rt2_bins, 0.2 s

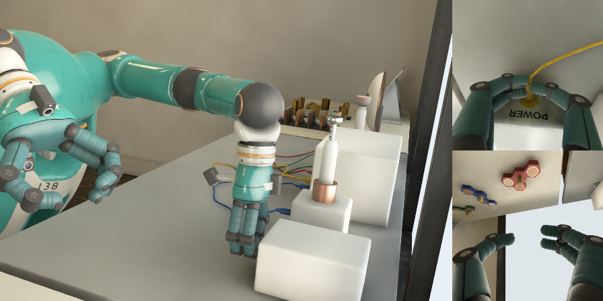R 507 -381 1004, 78 -25 -57, 30 95 1, 37, tips 0 -28 129, 12 27 130, -12 27 130. L 617 -115 854, 6 -8 -100, 2 100 -7, 2, tips 0 13 131, 12 -6 132, -12 -7 132. Base. Camera 811 -744 1189, -36 90 -25, 92 39 8

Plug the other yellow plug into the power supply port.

0 128 128 128 128 128 128 181 128 128 128 128 128 128 128 128 128 130 128 128 128 128 128 255 128 128 128 128 128 128 128 128 128 128 128 128
